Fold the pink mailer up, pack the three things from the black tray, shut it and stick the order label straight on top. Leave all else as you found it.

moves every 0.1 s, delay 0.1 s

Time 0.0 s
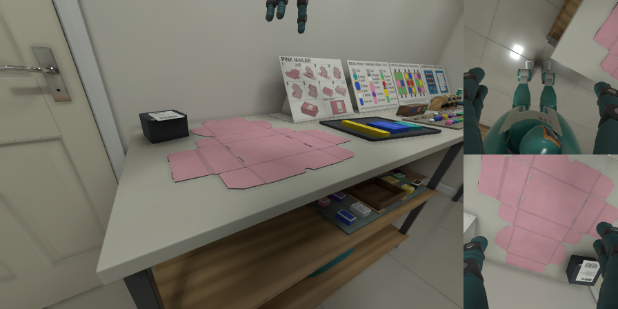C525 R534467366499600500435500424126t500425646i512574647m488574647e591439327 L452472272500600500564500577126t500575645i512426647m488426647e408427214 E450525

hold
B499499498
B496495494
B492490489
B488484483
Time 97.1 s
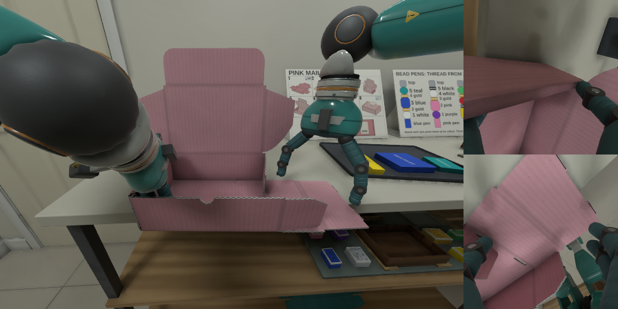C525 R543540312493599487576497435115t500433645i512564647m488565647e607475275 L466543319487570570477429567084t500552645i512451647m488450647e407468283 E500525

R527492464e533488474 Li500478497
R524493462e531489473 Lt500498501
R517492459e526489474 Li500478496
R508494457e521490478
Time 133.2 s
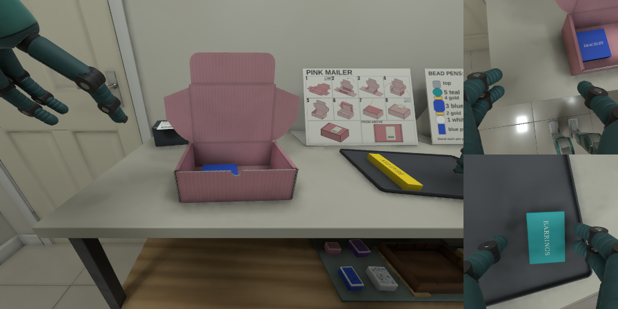C525 R650546333516596524593494463076t500452646i512546647m488546647e630464250 L448508307509585553598500483090t500554646i512447646m488447647e377436249 E500525

R493501503t500501500i500498500m500498500
R497501501i500503500m500504500
hold
R500501500m500504500
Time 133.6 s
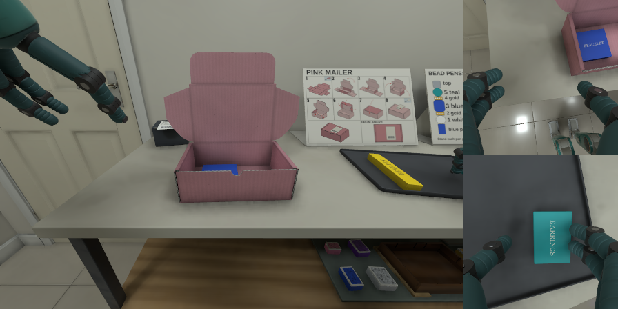C525 R648547334516596524593494463072t500454646i512544647m488544647e630464250 L448508307509585552598500483090t500554646i512447646m488447647e377436249 E500525

R505503498
R509505496
R508506497
R504505498
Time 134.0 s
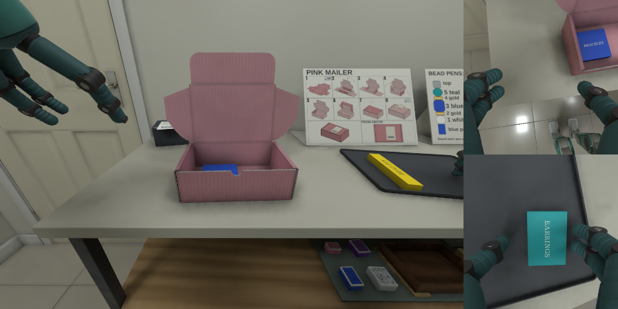C525 R651549333516596524593494463074t500454646i512545647m488545647e630465250 L448508307509585552598500483090t500554646i512447646m488447647e377436249 E500525

hold
R500501500
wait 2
R500499500t500508500i500492500m500492500
Rt500512500i500488500m500488500
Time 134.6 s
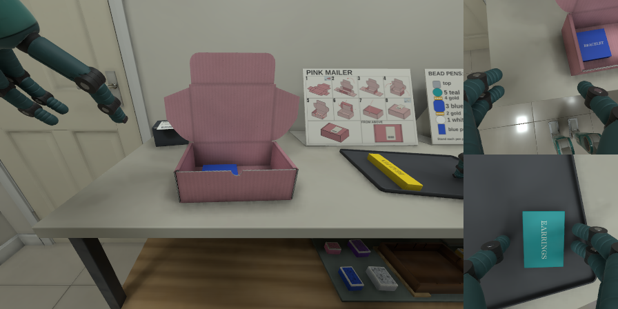C525 R651549333515596524593494463073t500454646i512544647m488544647e630466250 L448508307509585552598500483090t500554646i512447646m488447647e377436249 E500525

Rt500512500i500488500m500488500
R500499500t500512500i500488500m500488500
Rt500501500i500499500m500499500
R500499500t500506499i500495499m500495499
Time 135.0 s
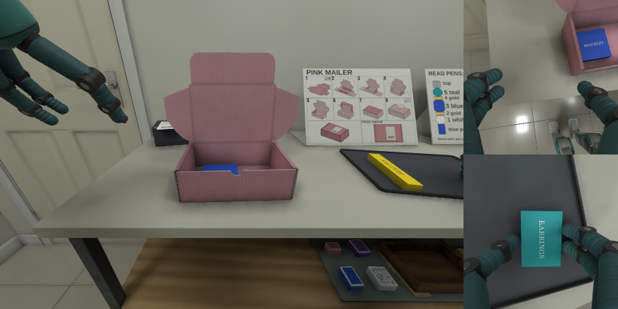C525 R651549333516596524593494463047t500467646i512531647m488532647e630465250 L448508307509585552598500483090t500554646i512447646m488447647e377436249 E500525

Rt500510497i500493498m500492498
Rt500515497i500489498m500488498
Rt500513497
R500500500m500487497
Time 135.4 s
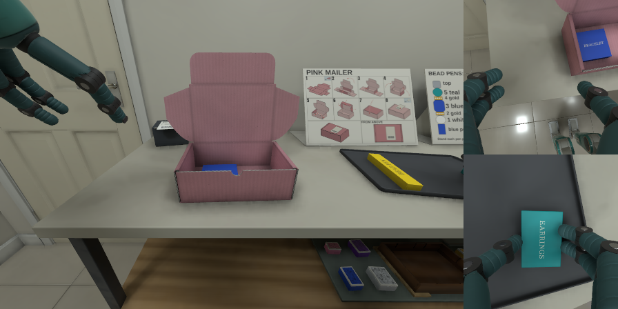C525 R651548333516596524593494463042t500470645i512528646m488531647e630465250 L448508307509585552598500483090t500554646i512447646m488447647e377436249 E500525

Rt500512497i500492499
R500499500
R500494500
R500487500
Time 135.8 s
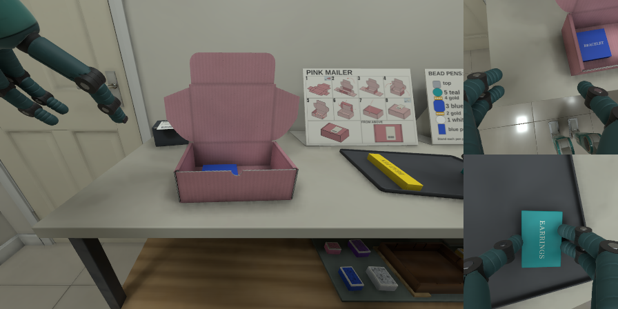C525 R651547333516596524593494463042t500470645i512528646m488531647e630465250 L448508307509585552598500483090t500554646i512447646m488447647e377436249 E500525

R500477500
R500469500
R500460501
R500458500
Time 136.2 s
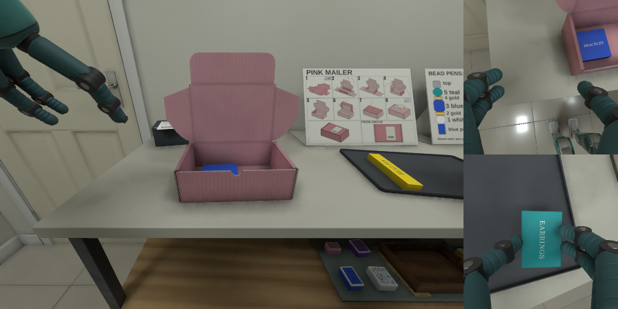C525 R651534333516596524593494463042t500470645i512528646m488531646e631459247 L448508307509585552598500483090t500554646i512447646m488447647e377436249 E500525

R500473500
hold
R500500500
hold
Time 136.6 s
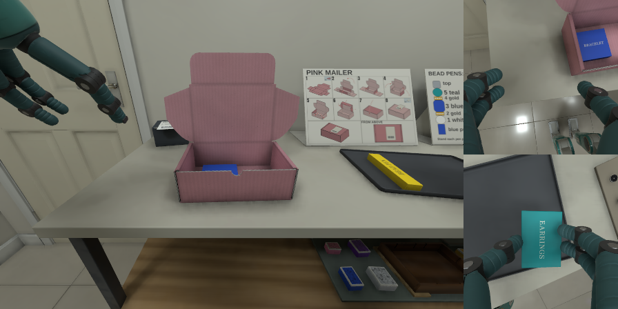C525 R651527333516596524593494463042t500470645i512528646m488531646e631456246 L448508307509585552598500483090t500554646i512447646m488447647e377436248 E500525

R497499500500499501500
R484500500499494501500e499494501
R469500500498488501500e500495499
R454499501497481502500e500497498
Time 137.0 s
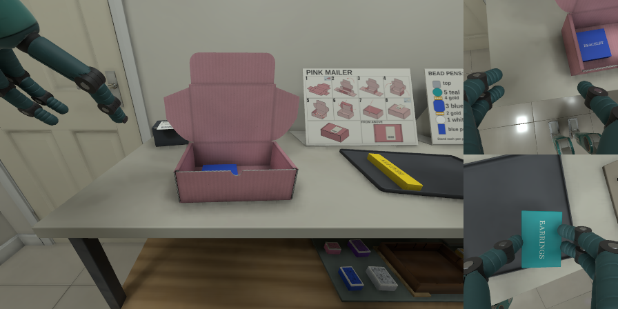C525 R644527333512596524596495472042t500470645i512528646m488531646e631455246 L448508307509585552598500483090t500554646i512447646m488447647e377436248 E500525

R444500500497477502500e499496501
R438498501498475502500
R438499501498475502500
R438499501498474502500
